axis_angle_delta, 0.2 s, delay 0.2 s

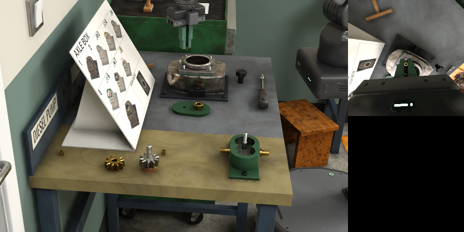R 601 94 976, 0 0 -100, -90 -44 1, 9. Base. Camera 775 1700 1608, -8 -87 -48, -100 8 2

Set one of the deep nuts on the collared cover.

position: 0.0 0.1 -1.8; gripper: 0.0
base: 0.0 0.0 0.0
